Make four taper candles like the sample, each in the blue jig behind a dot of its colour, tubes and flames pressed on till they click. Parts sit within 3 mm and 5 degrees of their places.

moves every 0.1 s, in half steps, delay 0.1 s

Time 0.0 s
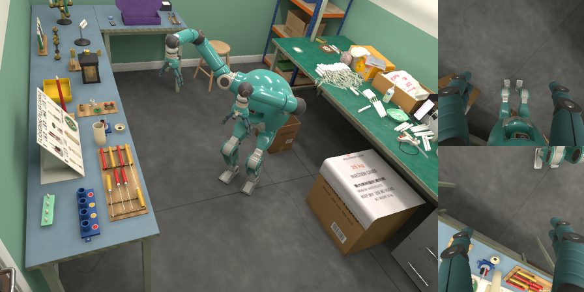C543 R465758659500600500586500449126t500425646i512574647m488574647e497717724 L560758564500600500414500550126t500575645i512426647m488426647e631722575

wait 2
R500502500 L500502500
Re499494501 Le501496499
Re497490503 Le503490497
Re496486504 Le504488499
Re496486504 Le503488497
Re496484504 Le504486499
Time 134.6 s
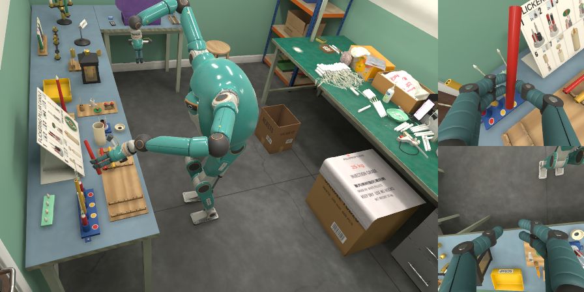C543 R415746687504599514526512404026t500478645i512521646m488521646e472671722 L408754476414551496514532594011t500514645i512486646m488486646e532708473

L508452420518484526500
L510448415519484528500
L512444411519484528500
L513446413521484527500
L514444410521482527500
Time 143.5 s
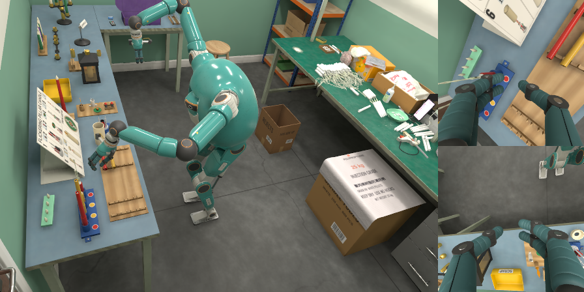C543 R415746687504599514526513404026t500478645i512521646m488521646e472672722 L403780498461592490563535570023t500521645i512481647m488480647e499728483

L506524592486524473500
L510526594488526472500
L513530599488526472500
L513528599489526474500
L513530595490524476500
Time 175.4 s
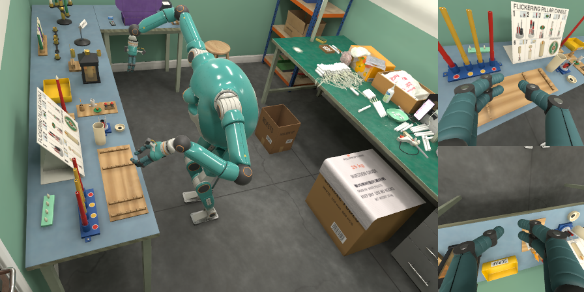C543 R398772701488596475534480408023t500479645i512519647m488519647e471687733 L448757496419558512506488599024t500521645i512480646m488480646e562755482

L590460526498522474500
L577464524498518479500
L557474516499514485500
L537484510499510489500
L520490503
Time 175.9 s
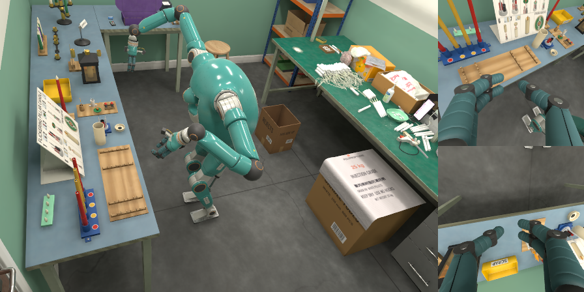C543 R398772701488596475534480408023t500479645i512519647m488519647e471687733 L469749502434572523519487597024t500521645i512480646m488480646e571745481

L507496501501502497500
hold
hold
hold
B504504506
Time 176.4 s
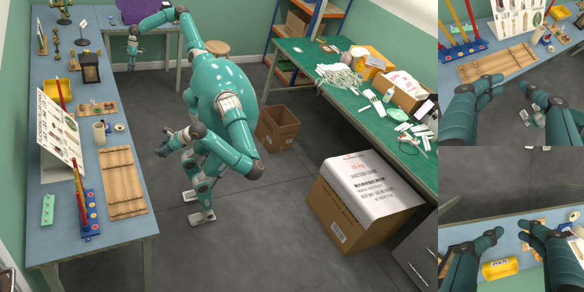C543 R398772701488596475534480408023t500479645i512519647m488519647e471687733 L471748503436573524521486597024t500521645i512480646m488480646e572744480

B512510518
B521518530
B529525541
B535530550
B538534556
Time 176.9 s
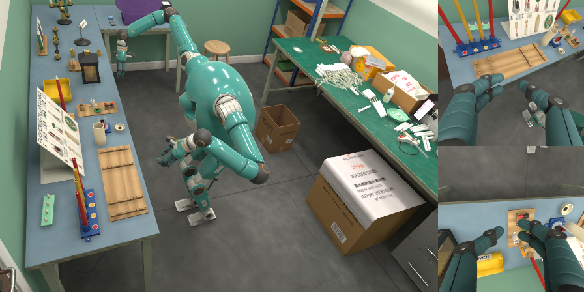C543 R383773676490596474543480412023t500479645i512519647m488519647e457687718 L476748486434573517511487599024t500521645i512480646m488480646e577744475

B540536559
B540536559
B539534558
B535531552
B530526544
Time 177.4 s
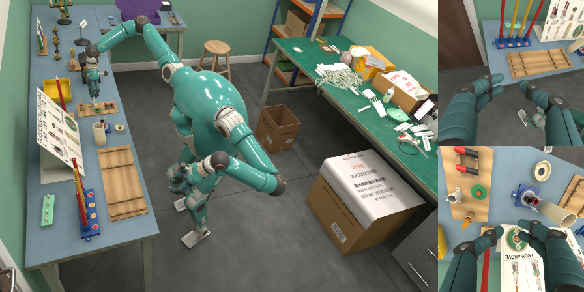C543 R361772616496596473561481423023t500479645i512519647m488519647e424687674 L492748450432573503489486598024t500521645i512480646m488480646e593744462

B523520534
B515513523
hold
B501501502
B500500500
